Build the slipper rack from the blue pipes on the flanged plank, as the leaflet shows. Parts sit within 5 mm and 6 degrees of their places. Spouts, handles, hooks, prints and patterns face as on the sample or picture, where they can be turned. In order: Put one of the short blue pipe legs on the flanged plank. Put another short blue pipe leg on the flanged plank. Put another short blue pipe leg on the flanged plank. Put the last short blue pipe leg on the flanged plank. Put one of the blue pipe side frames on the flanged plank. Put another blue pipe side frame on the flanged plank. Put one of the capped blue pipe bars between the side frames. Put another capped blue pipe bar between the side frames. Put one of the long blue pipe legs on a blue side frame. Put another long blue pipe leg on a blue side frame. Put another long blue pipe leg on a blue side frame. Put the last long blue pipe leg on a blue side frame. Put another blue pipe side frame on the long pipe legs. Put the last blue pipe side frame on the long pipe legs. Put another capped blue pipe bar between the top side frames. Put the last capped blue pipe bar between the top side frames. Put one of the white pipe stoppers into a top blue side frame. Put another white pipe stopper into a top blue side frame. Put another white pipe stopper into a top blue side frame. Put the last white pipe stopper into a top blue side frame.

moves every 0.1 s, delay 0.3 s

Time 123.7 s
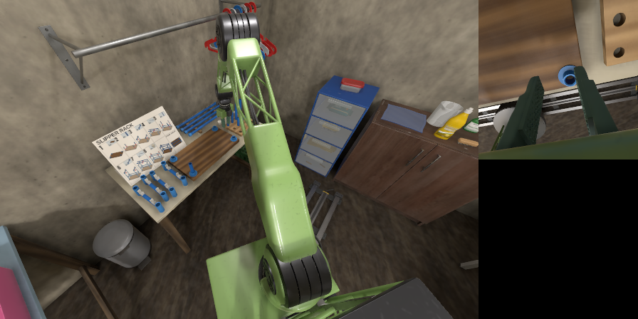C549 R485698494500600499561501579039e505551417

R524503543
R521504539
R516505530
R510505520
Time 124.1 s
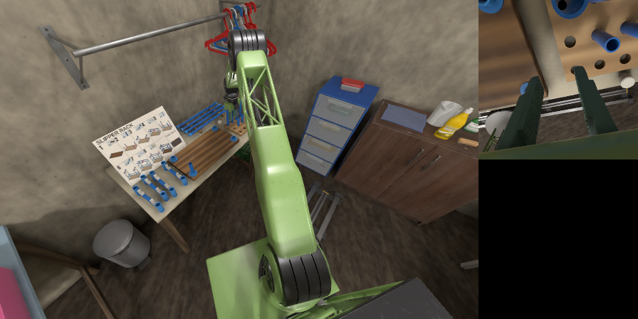C549 R495699514500600499561501579039e513563426

R506504510
hold
R500500501
hold
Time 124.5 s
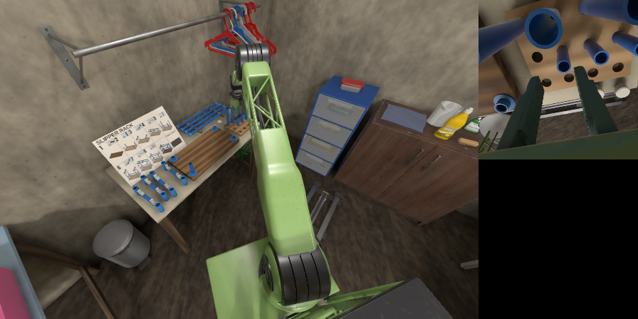C549 R502701527500600499561501579039e518574432

hold
R500506500
R500513500
R500523500
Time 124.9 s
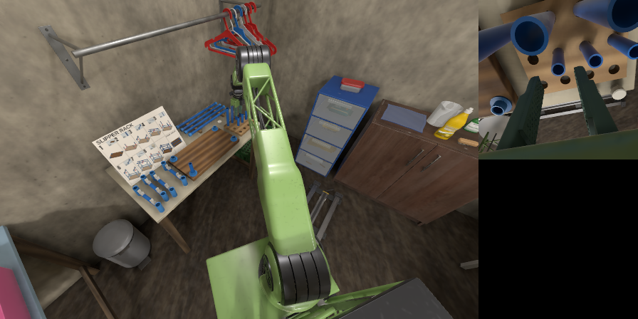C549 R503701528500600500561500579039e518575432

R500528500
R500525500
R500517500
R500507500501500500500
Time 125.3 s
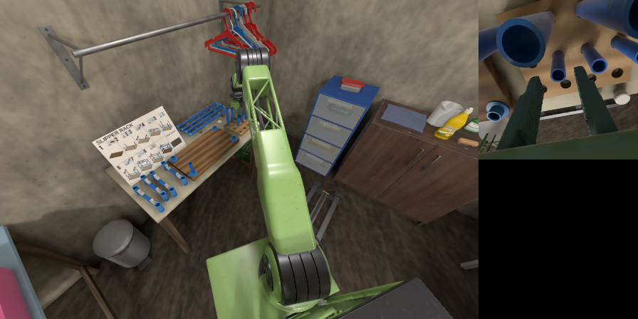C549 R503707528500600500561500579039e518579434

hold
hold
R500499500500500500462
R500500500
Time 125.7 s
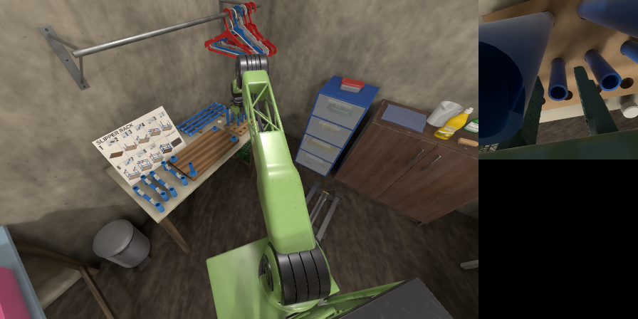C549 R503715528500600500561500579039e518584435

hold
hold
hold
hold
